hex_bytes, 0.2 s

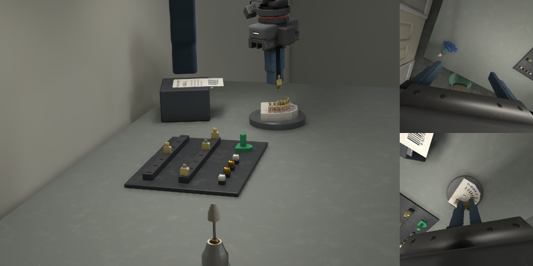R 150 336 1401, 3 100 4, 72 -5 69, 13. L -18 118 627, 0 100 0, -1 0 100, 110. Base. Camera 437, -1 31 95, 100 4 0

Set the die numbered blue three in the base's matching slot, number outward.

8188988BE7F98027ABFFF800805800800800800000800800800
